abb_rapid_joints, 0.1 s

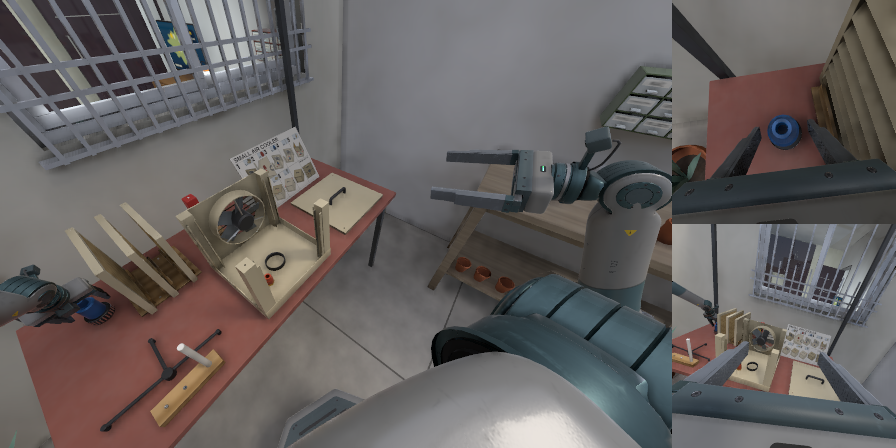R joints -17 41 73 140 -72 77 -18, 374 -435 506, 83 50 -23, 53 -84 9, 128. L joints 76 46 -110 63 -114 41 62, 772 523 69, 42 20 -89, 43 -90 0, 86. Torso joints 766. Base. Camera 123 -38 774, 61 -33 -72, -47 -88 0
T_ROB_R: MoveAbsJ [-17.5,41.5,72.7,139.6,-72.5,77.4,-18.0], vmax, fine, tool0;
T_ROB_R: g_MoveTo 128.0;
T_ROB_L: MoveAbsJ [75.6,46.0,-110.1,62.8,-113.7,40.9,61.7], vmax, fine, tool0;
T_ROB_L: g_MoveTo 85.7;
Set_torso [765.6];
Set_base [0.0,0.0,0.0];

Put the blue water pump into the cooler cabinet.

T_ROB_R: MoveAbsJ [-17.4,41.6,72.8,139.6,-72.4,77.4,-17.9], vmax, fine, tool0;
T_ROB_L: MoveAbsJ [74.2,43.6,-110.9,58.0,-112.0,38.6,60.2], vmax, fine, tool0;
Set_torso [764.6];
